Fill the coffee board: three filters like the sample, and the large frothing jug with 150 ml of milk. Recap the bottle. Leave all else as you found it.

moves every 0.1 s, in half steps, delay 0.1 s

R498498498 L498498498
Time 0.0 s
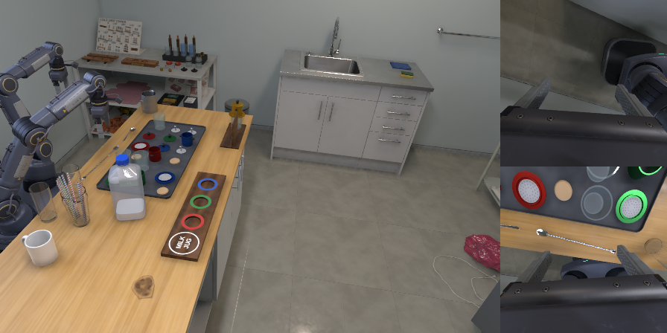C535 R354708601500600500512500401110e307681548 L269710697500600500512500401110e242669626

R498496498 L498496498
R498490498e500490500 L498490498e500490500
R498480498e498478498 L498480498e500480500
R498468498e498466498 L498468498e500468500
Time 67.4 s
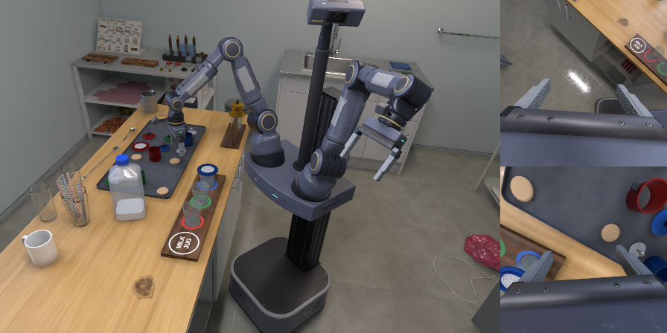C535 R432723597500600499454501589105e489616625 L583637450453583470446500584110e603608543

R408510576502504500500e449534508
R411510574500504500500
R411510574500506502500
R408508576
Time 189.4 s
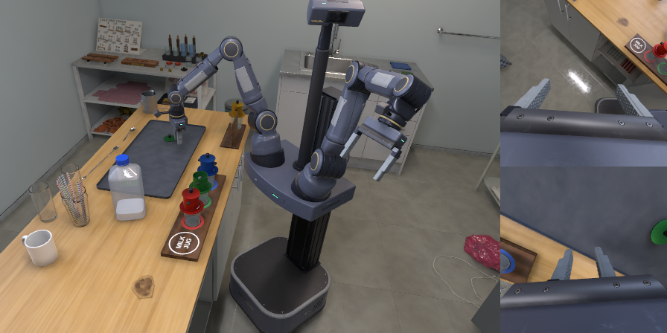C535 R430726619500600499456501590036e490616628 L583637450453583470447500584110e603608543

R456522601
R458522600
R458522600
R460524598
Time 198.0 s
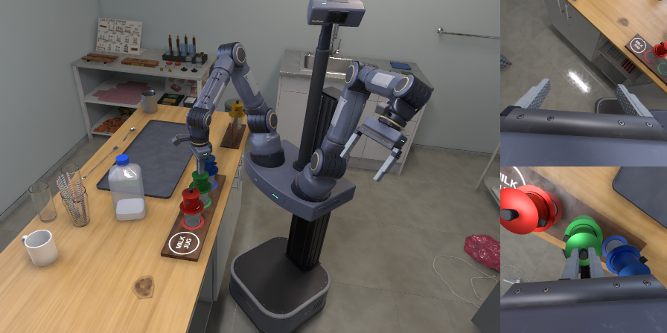C535 R466711537500600500455500589022e491615602 L583637450453583470446500584110e603608543

hold
R502496502
R502484502
R500468504500500500540
R492456515498498502540
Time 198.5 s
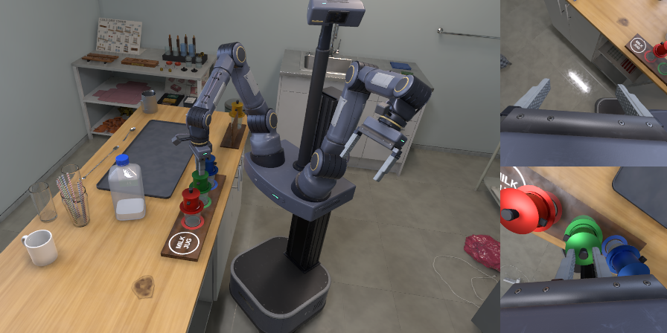C535 R466710537500600500455500589029e492615602 L583638450453583470446500584110e603608543

R483450528497496506540
R468442549495494509540
R458436563492492513540
R453432571490492513540
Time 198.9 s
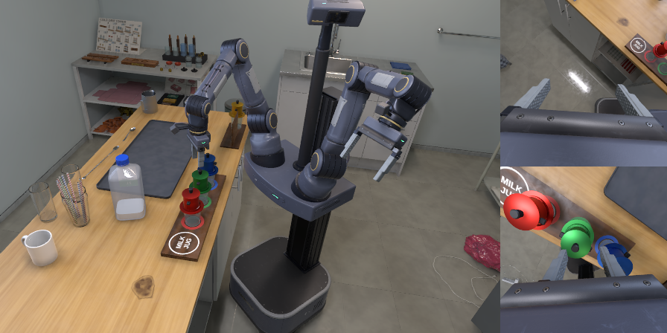C535 R463700542496600498453500588062e495613610 L583638449453583470446500584110e603608543

R449430572490492515540
R449432572492492515539
R449432572492492515500
R451432573492492515500
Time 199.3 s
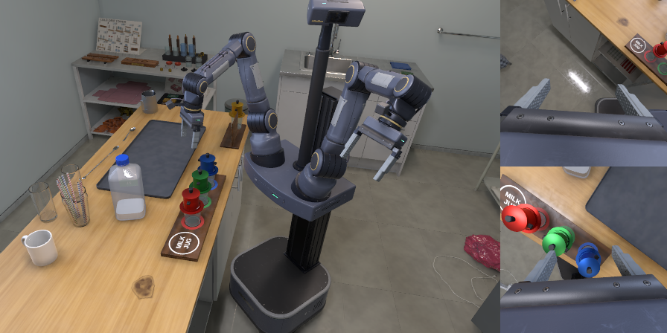C535 R452686557486599490447501585100e502611626 L583637450453583470446500584110e603608543

R451430571490490515500
R454434567492492513500
R454438563492492513500
R464452550495494511500
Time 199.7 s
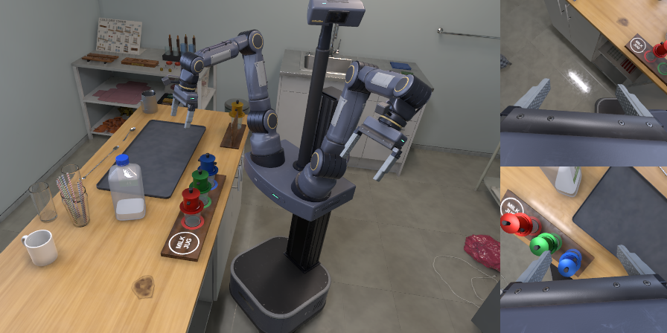C535 R442672571477596483442501581110e510611637 L583637450453583470446500584110e603608543

R478470532495496507500
R490486515
R497494506
hold
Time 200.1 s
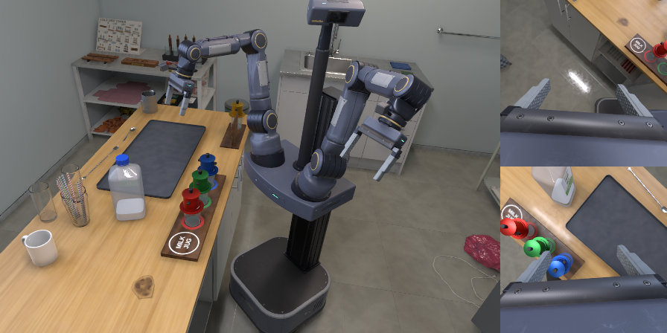C535 R437665578473594479439500579110e513611640 L583637450453583470446500584110e603608543

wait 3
R502500500
R502502498
hold
hold
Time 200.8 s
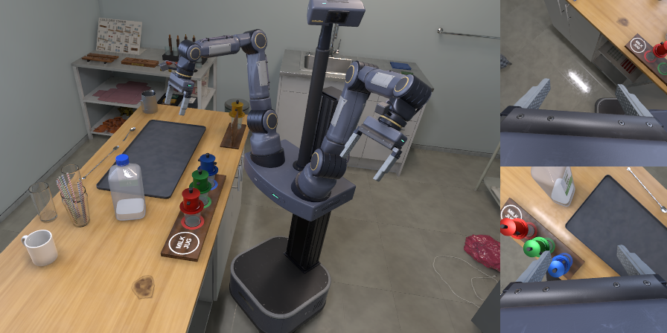C535 R437665578473594479439500579110e513611640 L583637450453583470446500584110e603608543

hold
hold
B497498502
B491494506
B483489511
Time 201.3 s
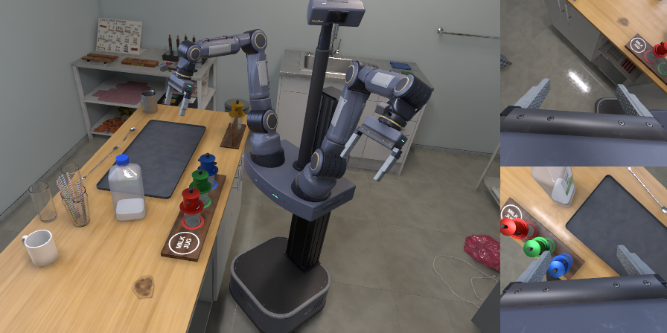C535 R437665578473594479439500579110e513611640 L584638450453583470446500584110e603608543

B476485515
B469481519
B463477523
B457473526
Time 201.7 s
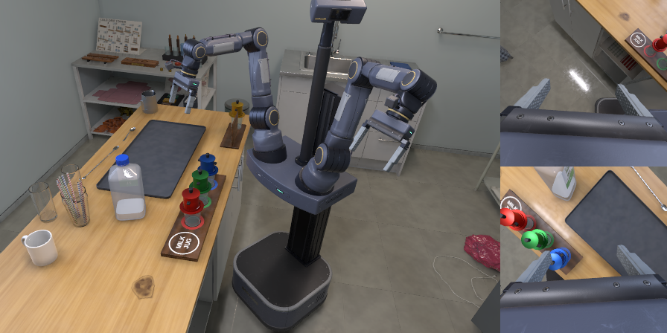C535 R442665584474594478435500576110e515611648 L594638463455583468442500582110e608608555

B452469530
B449467532
B444464536
B441462538
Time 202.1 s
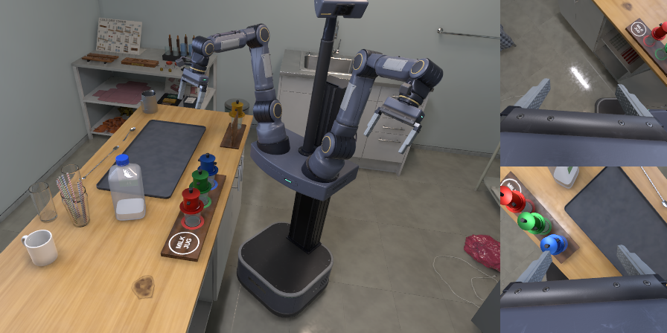C535 R450665595476594476429500570110e517611665 L612638487457583464436500576110e618608579

B439460539
B438459540
B438459539
B438459540
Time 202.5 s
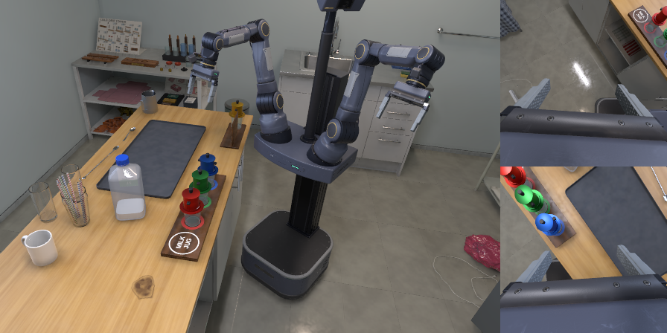C535 R459665610479594473422500562110e518611686 L633637522462583459427500569110e628608613

B438459539
B441461538
B442462536
B445464535
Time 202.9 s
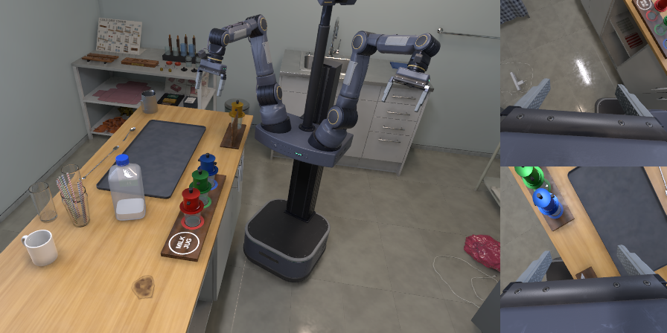C535 R466665626482594470415500553110e516611709 L649637558467583455420500560110e634608648

B449467532
R500498502 B455471529
B460474526
B465478522
